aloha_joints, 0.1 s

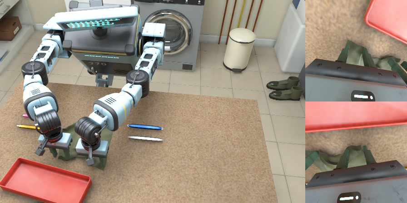R joints 130 1 -92 39 95 -93 -141, 678 -63 31, 0 0 -100, -1 -100 0, 42. L joints 130 -1 -91 30 94 -94 -149, 694 87 29, -1 -1 -100, 1 -100 1, 40. Torso joints 277. Base. Camera 1291 380 995, -71 -8 -70, -12 99 1
[2.260, -0.012, -1.589, 0.521, 1.634, -1.632, -2.601, 0.36, 2.274, 0.018, -1.610, 0.683, 1.652, -1.619, -2.466, 0.38, 0.277, 0.000, 0.000, 0.000]

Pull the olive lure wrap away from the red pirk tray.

[2.233, 0.003, -1.589, 0.548, 1.621, -1.608, -2.589, 0.36, 2.245, 0.026, -1.611, 0.701, 1.635, -1.593, -2.457, 0.38, 0.277, 0.000, 0.000, 0.000]
